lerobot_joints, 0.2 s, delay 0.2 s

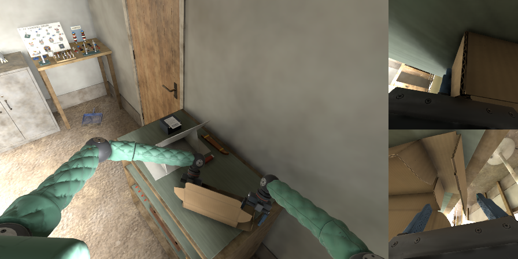R joints 88 36 -117 83 118 -79 -154, 762 -211 89, -50 11 -86, 15 -96 -21, 100. L joints 68 32 -94 80 107 -93 -123, 716 123 37, -63 -11 -77, 17 -99 0, 9. Torso joints 899. Base. Camera 166 -212 1135, 64 36 -68, 53 -85 4
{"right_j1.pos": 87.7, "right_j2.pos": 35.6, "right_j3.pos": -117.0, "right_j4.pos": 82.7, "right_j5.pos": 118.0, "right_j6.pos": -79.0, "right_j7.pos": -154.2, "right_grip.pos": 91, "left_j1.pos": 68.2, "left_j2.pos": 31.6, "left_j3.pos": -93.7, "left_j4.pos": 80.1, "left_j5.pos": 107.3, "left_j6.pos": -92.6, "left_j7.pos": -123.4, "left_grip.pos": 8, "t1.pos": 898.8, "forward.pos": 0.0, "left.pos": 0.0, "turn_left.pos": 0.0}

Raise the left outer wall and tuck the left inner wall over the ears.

{"right_j1.pos": 83.6, "right_j2.pos": 34.6, "right_j3.pos": -116.0, "right_j4.pos": 79.5, "right_j5.pos": 119.5, "right_j6.pos": -76.4, "right_j7.pos": -158.7, "right_grip.pos": 91, "left_j1.pos": 67.6, "left_j2.pos": 31.1, "left_j3.pos": -93.8, "left_j4.pos": 78.9, "left_j5.pos": 108.7, "left_j6.pos": -94.1, "left_j7.pos": -124.4, "left_grip.pos": 0, "t1.pos": 898.1, "forward.pos": -0.1, "left.pos": -0.1, "turn_left.pos": -0.1}
